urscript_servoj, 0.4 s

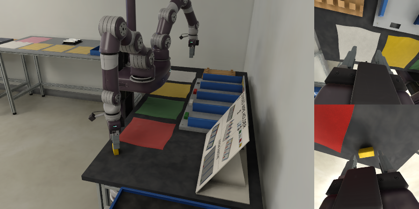R joints 96 49 -2 129 6 4 -134, 27 -498 898, 1 0 -100, 53 -85 0, 65. L joints 68 25 17 99 0 39 -68, 211 557 1035, 0 1 -100, 0 -100 -1, 58. Torso joints 782. Base. Camera 466 -1407 1567, -23 87 -44, 97 26 0
servoj([1.6798, 0.8627, -0.0280, 2.2491, 0.0972, 0.0629, -2.3408]) # right
rq_move(79) # right
servoj([1.1809, 0.4302, 0.2969, 1.7262, -0.0008, 0.6816, -1.1824]) # left
rq_move(97) # left
set_torso([0.782])
set_base([0.000, 0.000, 0.0000])

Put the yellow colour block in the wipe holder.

servoj([1.6731, 0.9583, -0.0235, 2.2146, 0.0286, 0.0016, -2.2656]) # right
set_base([0.000, 0.000, 0.0001])
